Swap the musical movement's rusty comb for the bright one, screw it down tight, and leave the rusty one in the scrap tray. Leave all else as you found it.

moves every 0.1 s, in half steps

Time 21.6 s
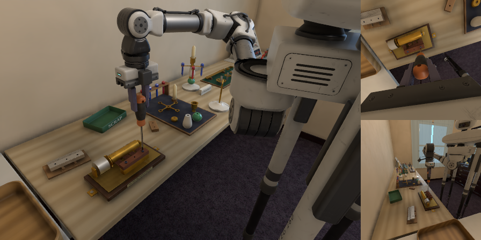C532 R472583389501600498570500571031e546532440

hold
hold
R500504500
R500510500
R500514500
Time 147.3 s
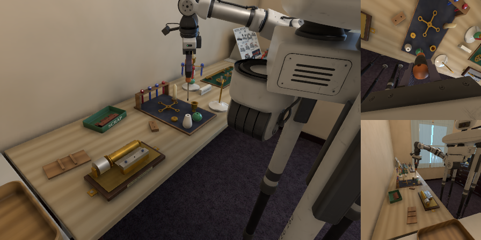C532 R508574455506598516490484598031e591533426

R448498412489408488500e471512524
R448498412491408489500e463512527
R448498412489406491500e462488516
R449498414489406491500e458480513
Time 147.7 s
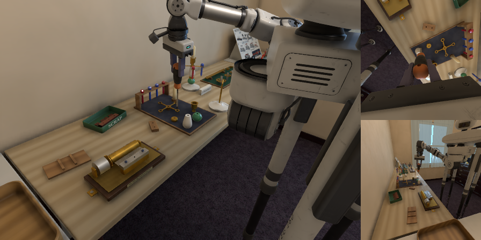C532 R497573437504599512430494571031e584534430

R448498412490408492500e450494522
R447498413491408494500e437512532
R447498413492406496500e430520535
R447498410492406496500e424510530
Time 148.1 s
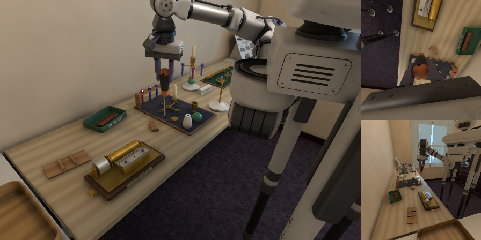C532 R486573419502600509401501513031e572534436

R447500410492406496500e429486516
R447500410493406497500e422486514
R447500410494408499500e410504517
R447502410493408500500e400520519
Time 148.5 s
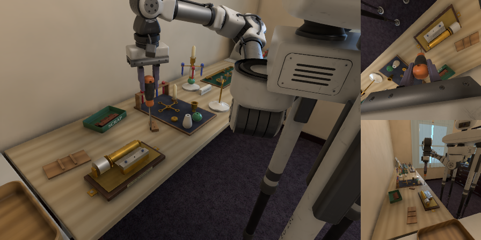C532 R476573400500600505414502448031e555533440

R452508417493414500500e404524514
R458514427496424501500e415524509
R473522453498452501500
R488524479498478501500
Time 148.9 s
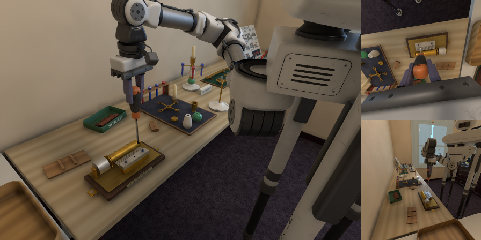C532 R468577387498600502446500416031e538538442

R498518497
hold
hold
hold
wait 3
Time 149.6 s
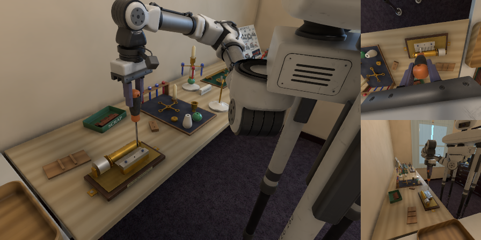C532 R468578387498600501446500416031e537540442

R505504504500516500500
R509508506500532500500
R513512508500542500500e524484496
R513512508502542499500e524482496
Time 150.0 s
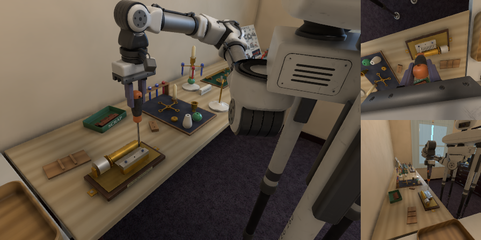C532 R470580388498600501432500427031e540538442

R510514508501534497500e521488498
R506516506499522498500e512498499
R504510502500510500500
R503504501500504500500
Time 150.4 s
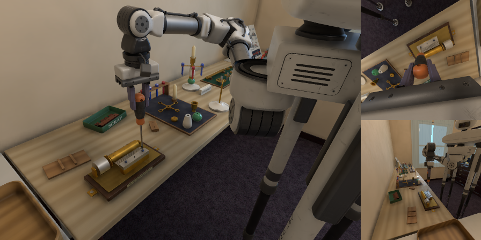C532 R471582389500600502420501440031e543537442

hold
hold
R498506501
R498510501
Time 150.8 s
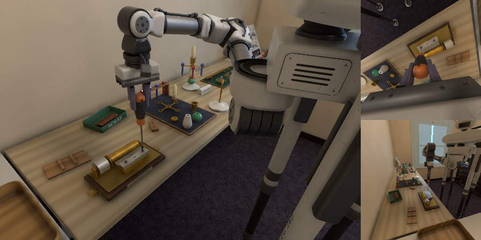C532 R471583389500600501420501440031e543537442

R500512500
R500510500
R500508500
hold
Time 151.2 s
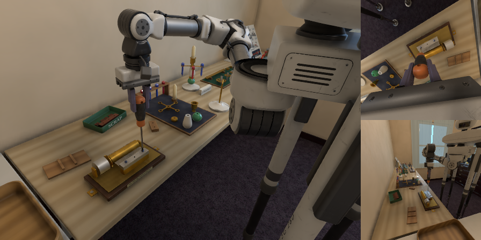C532 R471584389500600501420500440031e543538442

hold
R498508501500546500500e509476492
R498506501500592500500e516452484
R498504501500616500500e511462488
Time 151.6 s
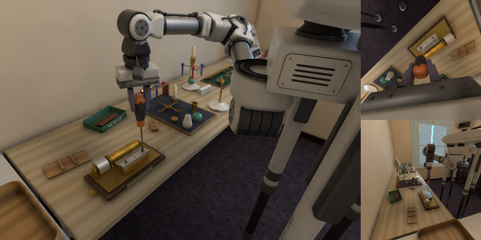C532 R471584389500600501405501467031e545533440

R500504500501618502500e506478491
R498504501500620500500e497500499
R498504501500620500500e500500500
R498504501500618500500e498502501
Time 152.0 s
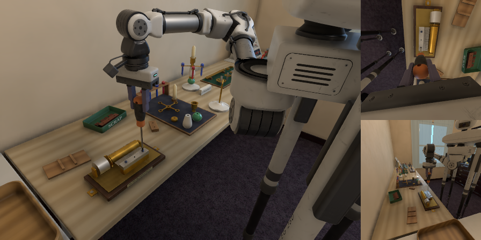C532 R471584390502600501413501549031e545531440

R500504500501618502500e501506502
R498504501501618502500e502500499
R498504501501618502500e501506502
R498504501501618502500e504500499
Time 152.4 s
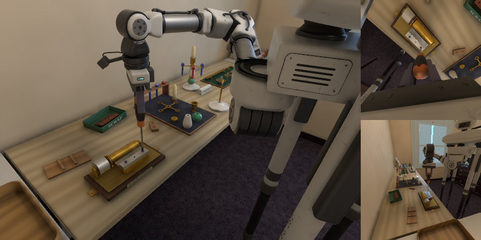C532 R471584389502600499477501597031e545531440

R498504501501618502500e506502501
R498504501501620502500e506504501
R498504501501620502500e507500500
R498504501501618502500e506506501
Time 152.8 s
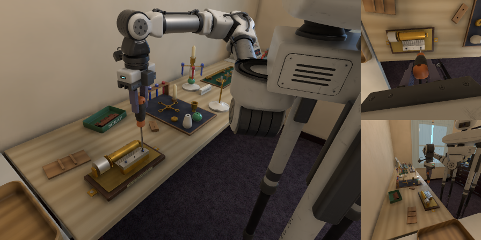C532 R471584389501600498557501582031e546532440

R498504501501618502500e507500500
R498504501501618502500e506502501
R498504501501620502500e506502501
R498504501501618502500e506496498
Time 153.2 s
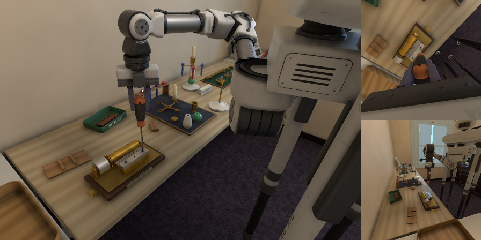C532 R471584389500600498599500513031e547532440

R498504501501610502500
R498498501501572502500
R498494501501522502500
R498492501501458502500
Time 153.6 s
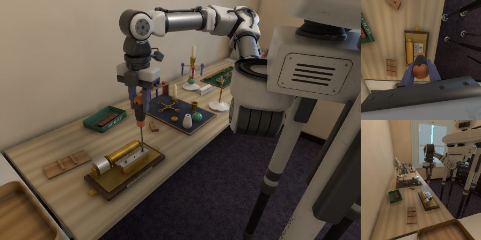C532 R471584389499600498593500463031e548528438

R500494500501408502500
R500498500501382502500e481544515
R500500500502378499500
R500500500502378499500e476546514
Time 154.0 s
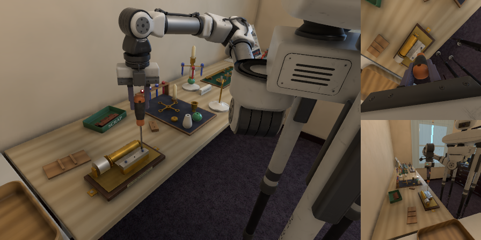C532 R471583390500600498594501535031e545537442

R500500500500378500500e484524506
R500500500500378500500e492510503
R500498500500378500500e494496499
R500500500500376500500e494498499
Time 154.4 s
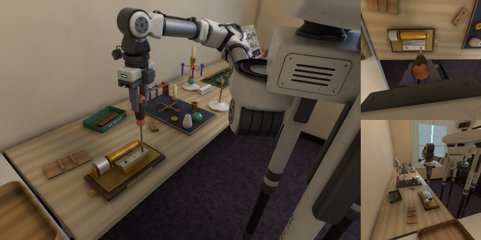C532 R471583389501600499534501594031e542541443

R500500500502376499500e493498500
R500500500501376502500e498492497
R499500498500378500500e500494500
R502500499500378500500e499496498
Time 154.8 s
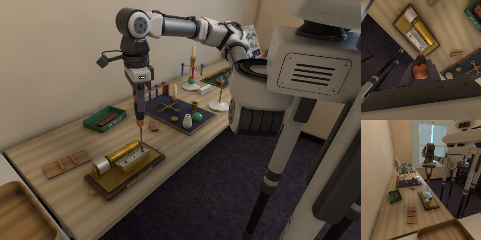C532 R471583390501600500450501586031e542540442

R500500500500378500500e500498500
R500498500501376502500e498506501
R500500500501376502500e502498499
R500500500500376500500e500502500
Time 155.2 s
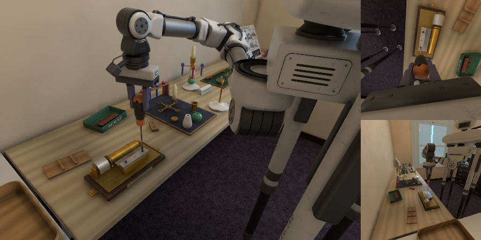C532 R471583389500600501401500517031e541540442

R500500500500378500500e504498499
R500500500500378500500e500504500
R500500500501378502500e503504501
R500498500501376502500e499512503
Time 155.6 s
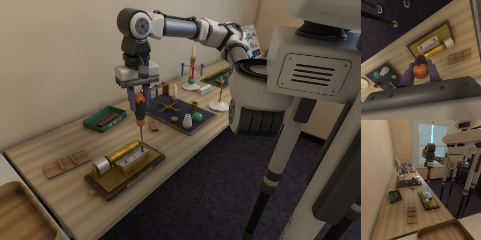C532 R471583389499600501423500436031e542541443

R500498500500384500500e509492499
R500500500500426500500e509484496
R500500500500470500500
R500500500
